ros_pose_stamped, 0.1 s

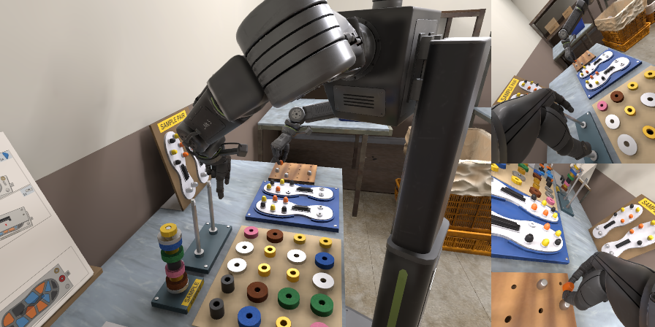R 454 -185 74, 0 -1 -100, 26 96 -1, 4, tips 13 28 104, 13 52 105, 6 37 55, -8 34 49, -18 34 44. L 263 341 238, 0 0 -100, -54 84 0, 38, tips 13 -5 104, 12 -73 105, 5 -36 63, -9 -33 55, -18 -33 50. Base. Camera -195 779 572, 61 -69 -40, -76 -65 -3
right_pose: {position: {x: 0.4539, y: -0.1848, z: 0.0738}, orientation: {x: 0.133, y: 0.991, z: -0.005, w: 0.001}}
right_gripper: {position: 0.0041}
right_thumb: {thumb_x: 0.0127, thumb_y: 0.0276, thumb_z: 0.1038}
right_index: {index_x: 0.0132, index_y: 0.0520, index_z: 0.1047}
right_middle: {middle_x: 0.0056, middle_y: 0.0367, middle_z: 0.0549}
right_ring: {ring_x: -0.0080, ring_y: 0.0336, ring_z: 0.0492}
right_little: {little_x: -0.0181, little_y: 0.0342, little_z: 0.0442}
left_pose: {position: {x: 0.2631, y: 0.3408, z: 0.2380}, orientation: {x: 0.280, y: -0.960, z: 0.001, w: 0.001}}
left_gripper: {position: 0.0377}
left_thumb: {thumb_x: 0.0126, thumb_y: -0.0046, thumb_z: 0.1043}
left_index: {index_x: 0.0124, index_y: -0.0735, index_z: 0.1052}
left_middle: {middle_x: 0.0055, middle_y: -0.0362, middle_z: 0.0626}
left_ring: {ring_x: -0.0088, ring_y: -0.0334, ring_z: 0.0552}
left_little: {little_x: -0.0183, little_y: -0.0326, little_z: 0.0499}
base: {forward: 0.0000, left: 0.0000, turn_left: 0.000}

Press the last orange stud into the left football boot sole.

right_pose: {position: {x: 0.3983, y: -0.1250, z: 0.0784}, orientation: {x: 0.133, y: 0.991, z: -0.002, w: -0.001}}
right_gripper: {position: 0.0000}
right_thumb: {thumb_x: 0.0147, thumb_y: 0.0396, thumb_z: 0.1008}
right_index: {index_x: 0.0142, index_y: 0.0410, index_z: 0.1013}
right_middle: {middle_x: 0.0056, middle_y: 0.0377, middle_z: 0.0529}
right_ring: {ring_x: -0.0080, ring_y: 0.0346, ring_z: 0.0482}
right_little: {little_x: -0.0179, little_y: 0.0344, little_z: 0.0438}
left_pose: {position: {x: 0.2634, y: 0.3411, z: 0.2378}, orientation: {x: 0.280, y: -0.960, z: 0.001, w: 0.001}}
left_gripper: {position: 0.0375}
left_thumb: {thumb_x: 0.0122, thumb_y: -0.0039, thumb_z: 0.1043}
left_index: {index_x: 0.0122, index_y: -0.0742, index_z: 0.1053}
left_middle: {middle_x: 0.0055, middle_y: -0.0362, middle_z: 0.0627}
left_ring: {ring_x: -0.0088, ring_y: -0.0334, ring_z: 0.0553}
left_little: {little_x: -0.0181, little_y: -0.0326, little_z: 0.0500}
